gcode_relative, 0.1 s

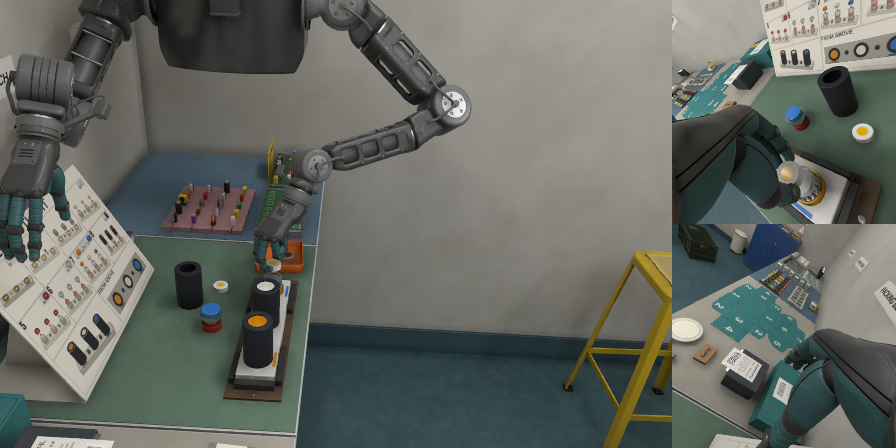R 679 -162 1163, 0 0 -100, 100 0 0, 96, tips 15 -12 123, 21 106 124, 4 106 125, -13 107 122. L 356 130 926, 0 0 -100, -82 58 0, 26, tips 15 -23 125, 24 -64 126, 6 -65 125, -11 -43 55. Base. Camera 1442 264 1626, -88 0 -48, -3 100 5

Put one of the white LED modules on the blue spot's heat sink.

T2 G91 G1 X0.1 Y-0.1 Z-1.0 A0.0 B0.0 C0.0 S11.2
